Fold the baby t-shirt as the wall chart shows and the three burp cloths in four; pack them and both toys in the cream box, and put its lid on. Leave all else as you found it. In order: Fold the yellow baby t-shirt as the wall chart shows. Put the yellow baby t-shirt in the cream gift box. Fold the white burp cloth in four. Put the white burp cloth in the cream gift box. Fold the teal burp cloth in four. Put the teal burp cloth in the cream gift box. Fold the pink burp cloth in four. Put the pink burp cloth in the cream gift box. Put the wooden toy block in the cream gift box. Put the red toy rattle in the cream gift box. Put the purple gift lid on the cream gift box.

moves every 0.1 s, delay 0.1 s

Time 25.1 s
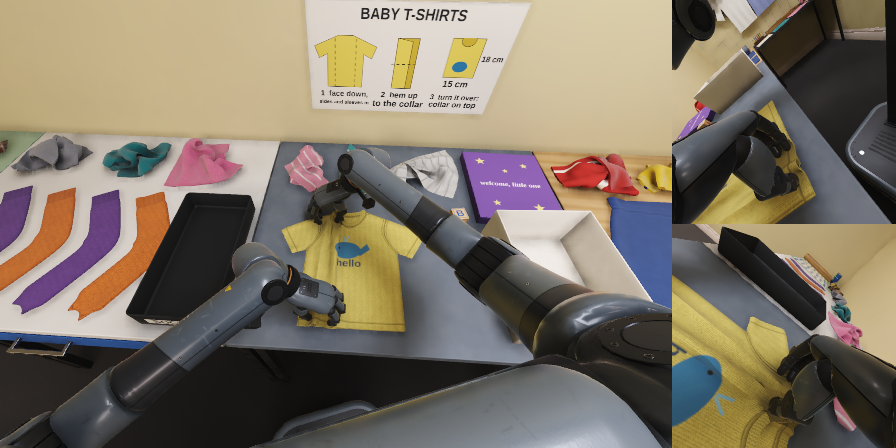C553 R492663379499600500400499504034t517521623i526572624m506572625r485572621e560602305 L488662309500600500400500505035t517479623i526427625m506428624r485428621e409612245 E486553

Rt501515498i499493499m500496499r501494500 L499503501t501486497i499508498m500504499r501506500
Rt502526493i499487497m500492498 Lt502475493i499514497m500507498
Rt503528491i499484496m500491498 Lt503474492i499514497m500507498
Rt502521492i499487496m500492498r500497500 Lt503478492i499513497m500508498r500502500
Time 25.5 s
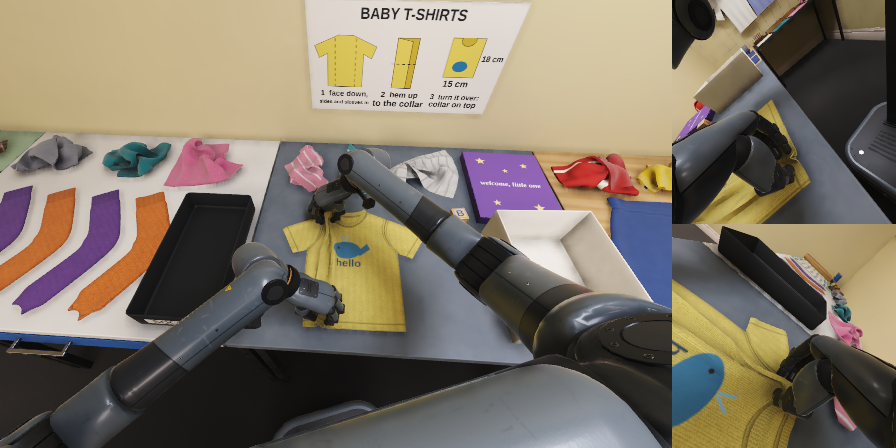C553 R492663378499600500400499504003t519543618i525561622m506565623r486566621e560602305 L488663309500600500400500505004t518457618i525439622m506434623r486434621e409612245 E486553

R501503500t500508498i499493499r500496500 L500502500t501489496m500506499r500504500
Rt500501500i500496500m500498500r500496500 L500503500t501496499i499506498m500504500r500505500
R501504500t499498501i500497500m500499501r500496500 Lt500501501i500504499m500501501r500504500
Rt499496502i500499500r500496500 L499503500t500504502i500502500r500503500
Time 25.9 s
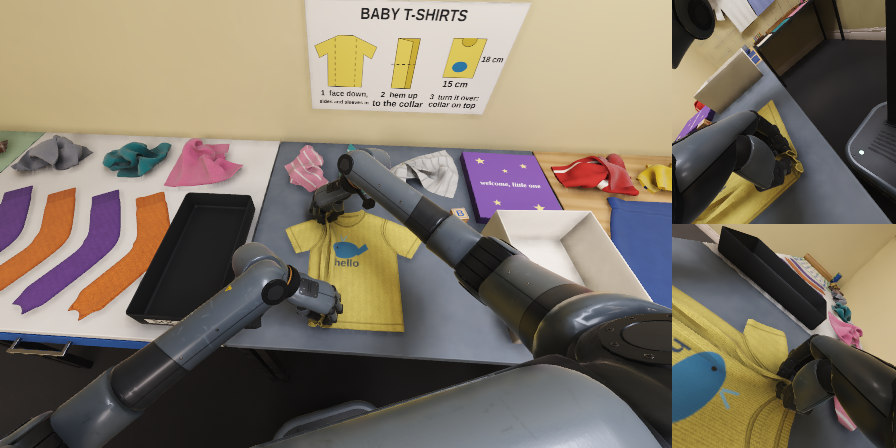C553 R492663379499600500400499504002t518543619i525560623m506562623r486561621e560602305 L488663309500600500400500505000t518456619i525440623m506438623r486439621e409612245 E486553

Rt499495503i500501501 Lt500506503i500500501m500500501r500502500
Rt499495502m500500501r500499500 Lt500505502m500499501
Rt500494502i500503501m500502501r500502500 L499504500t500507502i500498501m500498501r500498500
Rt499491502i500503501m500501501r500504500 Lt500506502i500496501m500498501r500499500
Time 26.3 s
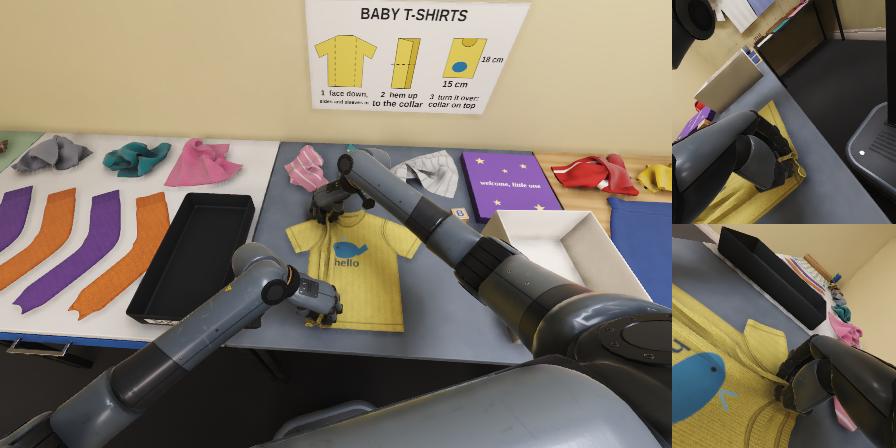C553 R492663379499600500400499504005t517539621i525559623m506561624r486559621e560602305 L488663309500600500400500505006t517461621i525440623m506438623r486440621e409612245 E486553

Rt499491502i500504501m500501501 Lt500500501i500498501m500499501r500501500
Rt499491502i500504502 L499503500t501493499i500501500m500501500
R502505500t499492502m500501501 Lt501490497i500503499m500502500
Rt500497501i500501501r500497500 Lt502483493i499509497m500505498r500502500
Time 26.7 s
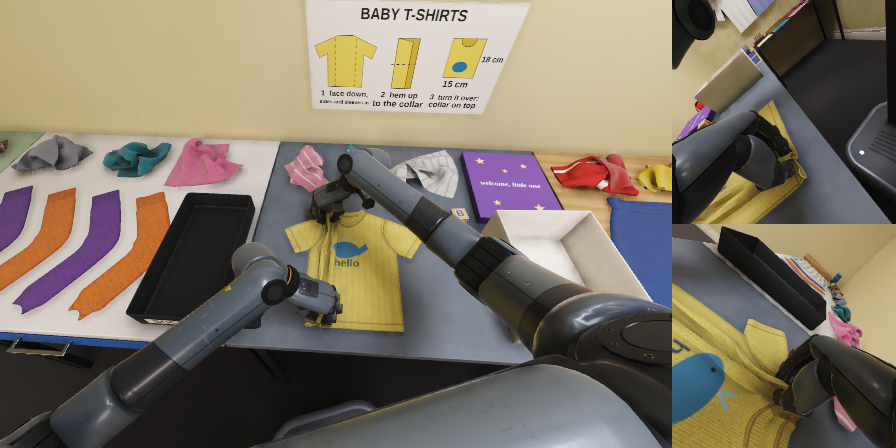C553 R492663379499600500400499504012t517533623i525561624m506562624r486563621e560602305 L488663309500600500400500505004t518460622i525440623m506438623r486440621e409612245 E486553

R502505500t501511498i500496499m500497499r501494500 Lt502482492i499511496m500506498
Rt503523492i499489496m500493497 Lt502485494i499510497
R502504500t503528488i499485494m500491496 L499504500t502486494m500504499
Rt503524488i499486494m500492497r500498500 Lt503480490i499514495m500506498r500501500
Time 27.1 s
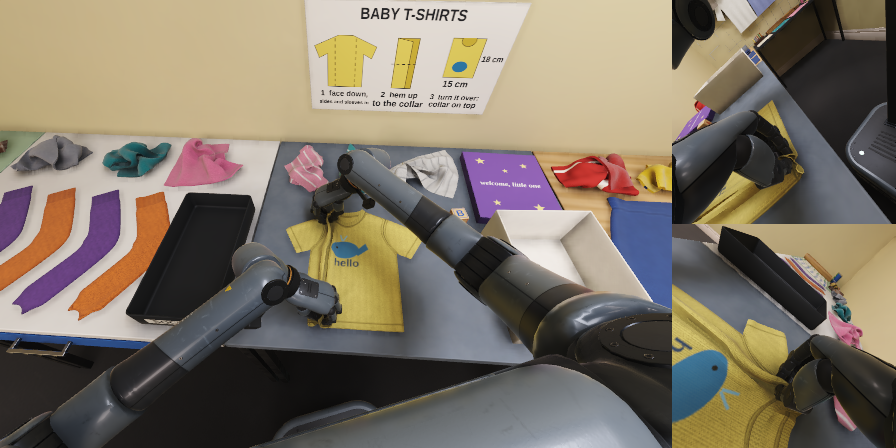C553 R492663378499600500400499504001t517541621i524558623m506558623r487557621e560602305 L488663309501600500400501505000t517456621i525441623m506440623r486442621e409612245 E486553

R501504500 Lt504478489i499515495m500507498
Rt504524488i499485494m500492497r500498500 L499503500i499515494r500501500
Lt504477488m500508497r500501500
R501505500t504525488 Li499516494r500502500
Ri499484494m500491497
Rr500499500 Lm500508497
R501504500 Lt504476488
Rt504526487i499484493m500491496r500498500
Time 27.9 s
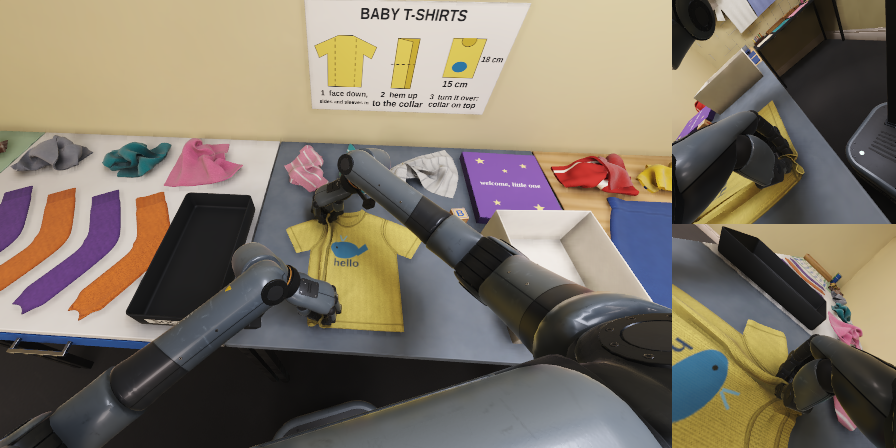C553 R492663378499600500400499504000t517541622i524557624m506558624r487554621e560602305 L488663309500600500400500505000t517456621i525441624m506441624r487445621e409612245 E486553

hold
Li499517493r500501500
Lm500509496
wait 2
R501502500 L499501500
R501498500 L498497500
R500492501500501499500i499483493 L498492501
R499486501500501499500m500491496 L499486500
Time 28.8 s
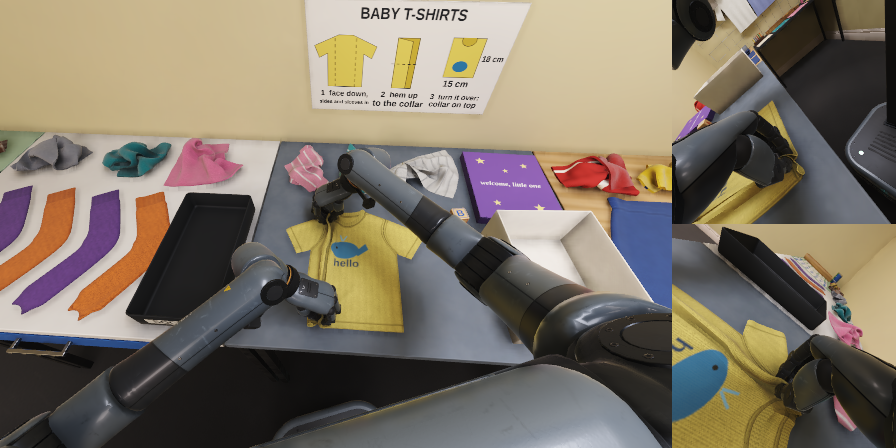C553 R492662378499600500400499504000t517541622i524558624m506558624r487553621e561602304 L488662309500600500400500505000t517456621i525441624m506442624r487446621e408612245 E486553

R498481500 L499482499
R498480500t504527487 L498480499
R497479500 L497479499
R497479500m500491496 L496480499500500501500
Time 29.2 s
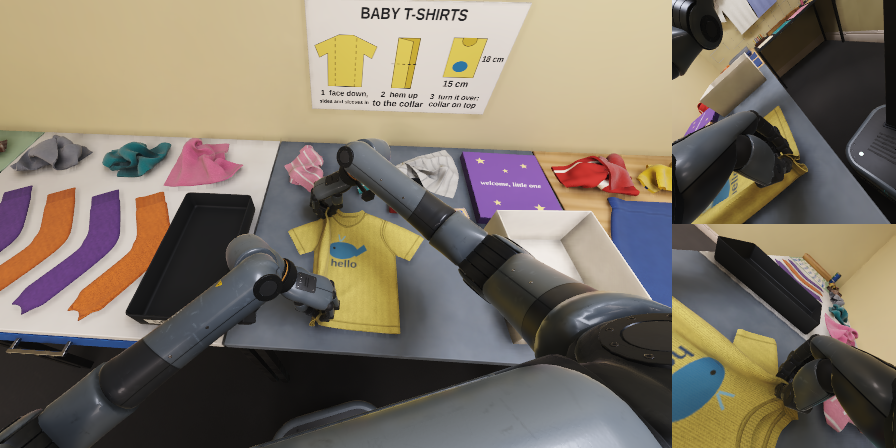C553 R492655378500600500400500505000t517541622i524558624m506557624r487553621e562601305 L487655309500600500400500505000t517456621i525441624m506442624r487446621e407611245 E486553

R496479500m500490496 L496480499
R495480500t504527486 L495480499
R495480500 L495480499
R494480499r500499500 L494480499
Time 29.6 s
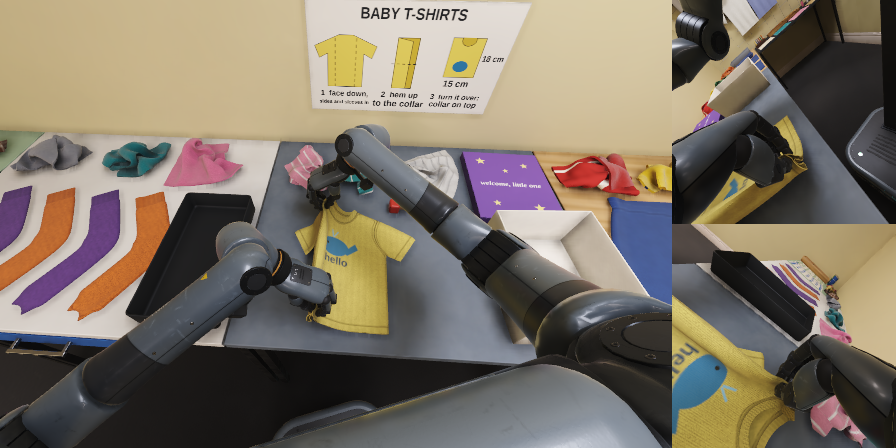C553 R490646378500600500400500505000t517541622i524558624m506557624r487553621e563600306 L486646308499600500400499505000t517456621i525441624m506442624r487446621e404609246 E486553

R493479499 L494480499
R494481499 L494481498
R494482499 L494482499
R494485499 L494484499
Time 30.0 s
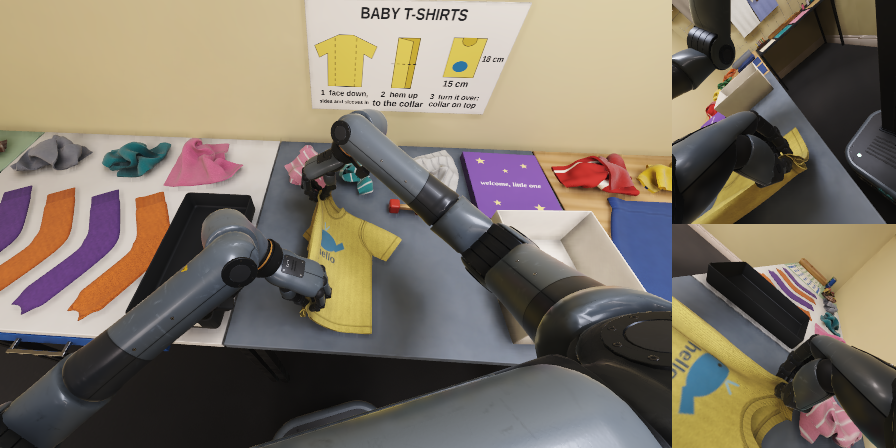C553 R487637378500600500400500505000t517541622i524558624m506557624r487552621e563598308 L483637308499600500400499504000t517456621i525441624m506442624r487446621e402607247 E486553

R495488499 L495488499
R497492499 L497492499
R499496500
hold
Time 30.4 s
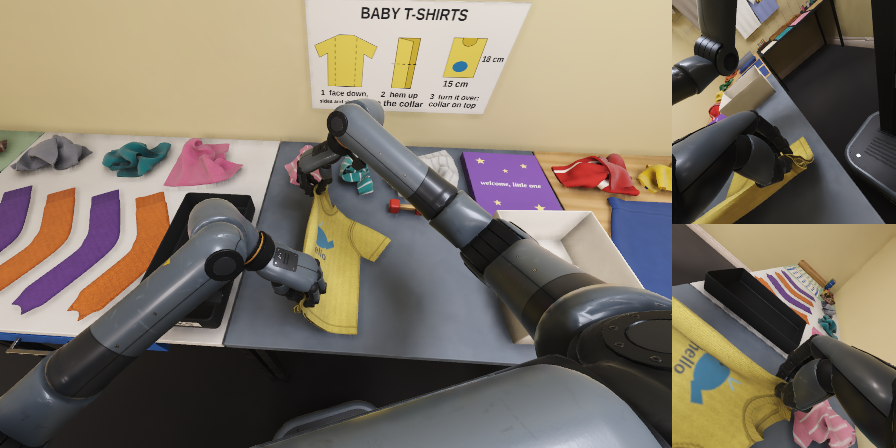C553 R485632377500600500400500505000t517541622i524558624m506557624r487552621e562597309 L481632307499600500400499505000t517456621i525441624m506442624r487446621e400605248 E486553

hold
hold
hold
hold
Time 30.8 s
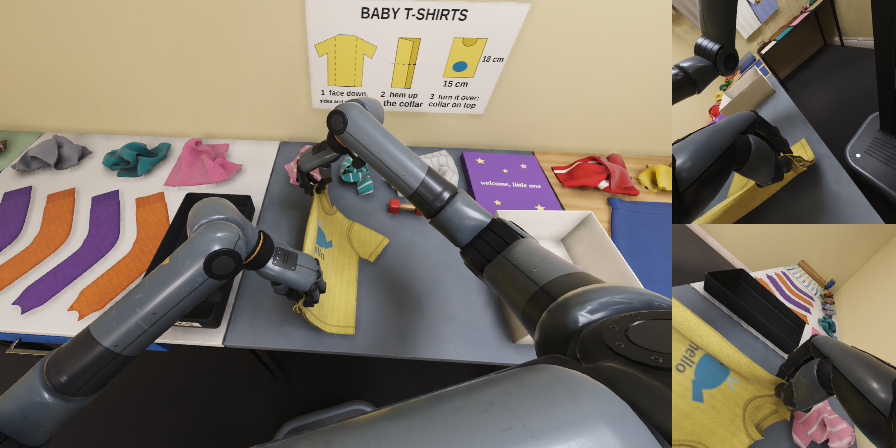C553 R485632377500600500400500505000t517541622i524558624m506557624r487552621e562596309 L481632307499600500400499505000t517456621i525441624m506442624r487446621e400605248 E486553

hold
hold
hold
hold
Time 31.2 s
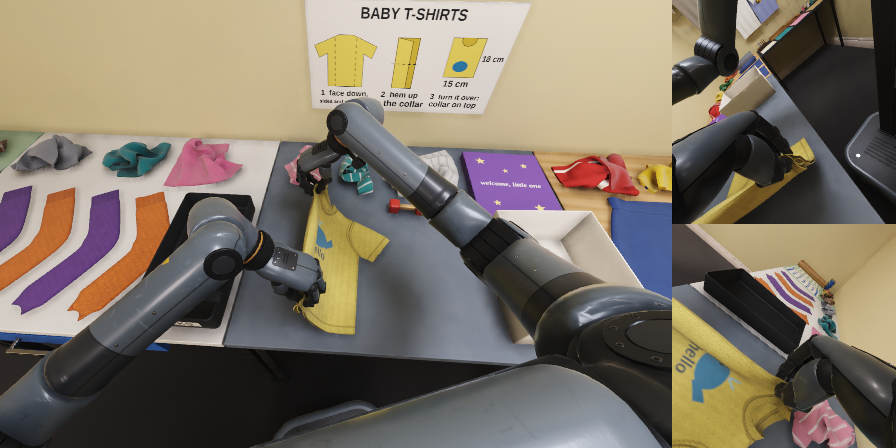C553 R485632377500600500400500505000t517541622i524558624m506557624r487552621e562596309 L481632307499600500400499505000t517456621i525441624m506442624r487446621e400605248 E486553

hold
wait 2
R498497500 L498496500
R496493500 L496493500
R494488500 L493489500
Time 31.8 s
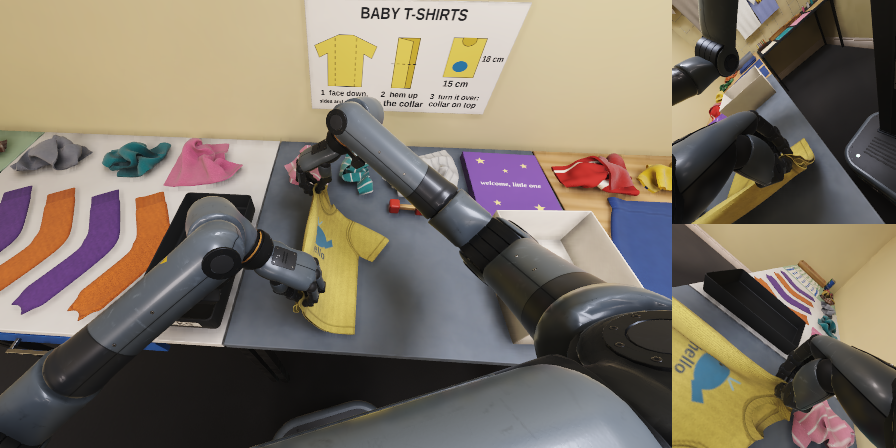C553 R485631377500600500400500505000t517541622i524558624m506557624r487552621e562596309 L480631307499600500400499505000t517456621i525441624m506442624r487446621e400605248 E486553

R492484500 L492485499
R490480500 L490481500
R488478500 L489479500e496496501
R488478500 L488478500
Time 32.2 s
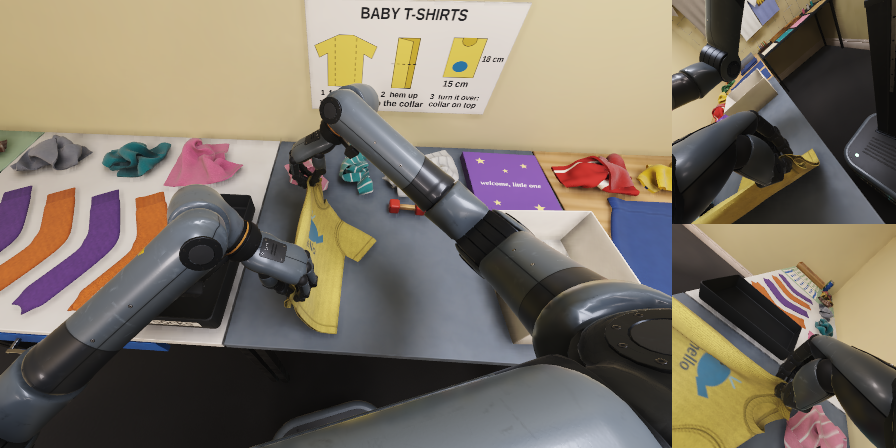C553 R481624377500600500400500505000t517541622i524558624m506557624r487552621e560594311 L477624307499600500400499505000t517456621i525441624m506442624r487446621e398603248 E486553

R488478500 L488479500
R488478500 L488479500
R488478500 L488479501
R488478500 L488479501
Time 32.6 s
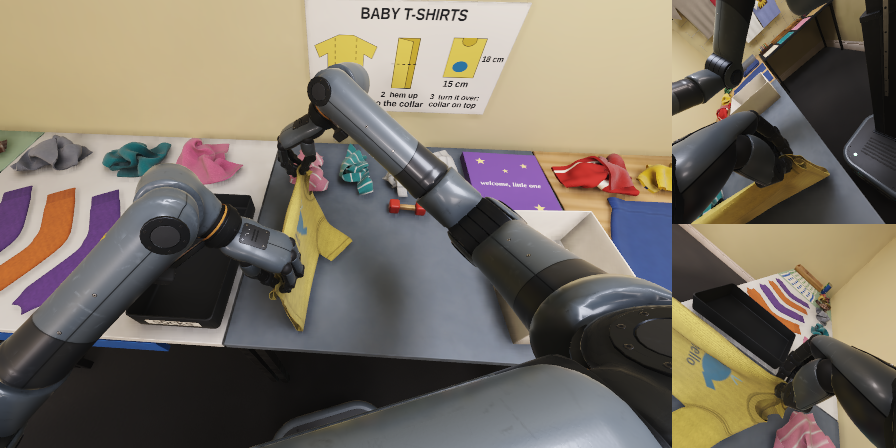C553 R475614378500600500400500505000t517541622i524558624m506557624r487552621e556590315 L471613308500600500400500505000t517456621i525441624m506442624r487446621e395600249 E486553

R488478501 L488479500
R487479501 L488479500
R487478500 L487478500
R486476500500499500500 L486477501
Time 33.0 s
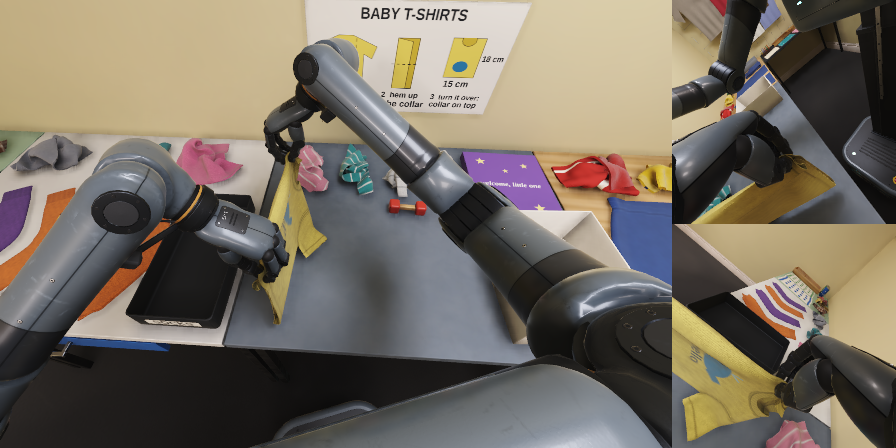C553 R470605378500600500400500505000t517541622i524558624m506557624r487552621e552586318 L467605308500600500400500505000t517456621i525441624m506442624r487446621e393597250 E486553

R485475501 L485476501
R484474501 L484474501
R484474501 L484474501
R486476501 L485477501e491485504
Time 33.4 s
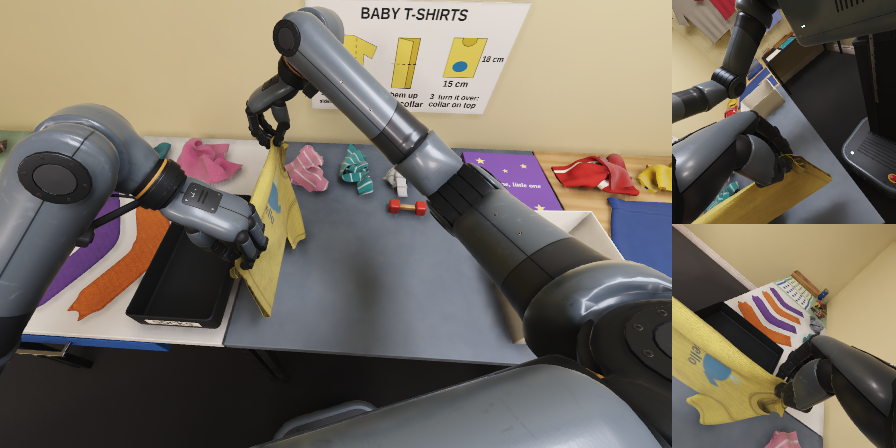C553 R464595378500600500400500504000t517541622i524558624m506557624r487552621e547580321 L460594308500600500400500505000t517456621i525441624m506442624r487446621e390593252 E486553

R489481500 L488482501e488481502
R495489500 L495490500e491486501
R503498500 L503498500
R514507499 L514506499
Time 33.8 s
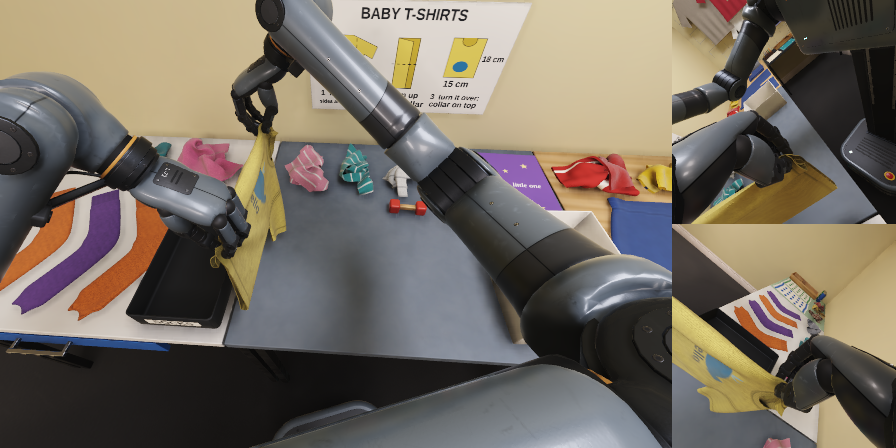C553 R460588378501600500400501504000t517541622i524558624m506557624r487552621e542574323 L456588308500600500400500505000t517456621i525441624m506442624r487446621e386587253 E486553

R522513499 L522512499
R523516499 L524516499
R520517499 L521517498
R516518499 L516518498
